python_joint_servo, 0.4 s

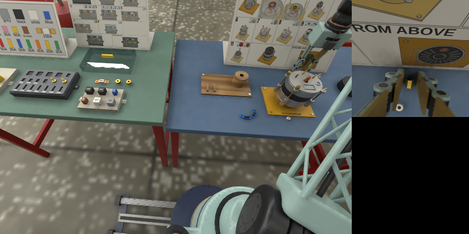R joints 30 48 86 0 46 159, 791 -439 824, -1 0 -100, -15 -99 0, 28. Torso joints 28. Base. Camera 48 215 1443, 53 3 -85, 7 -100 0
arm.servo_j([0.522, 0.836, 1.507, -0.005, 0.804, 2.774])
arm.gripper.move(0.028)
torso.move(0.028)
base.move(0.000, 0.000, 0.000)

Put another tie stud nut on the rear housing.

arm.servo_j([0.523, 0.835, 1.515, -0.001, 0.791, 2.769])
arm.gripper.move(0.018)
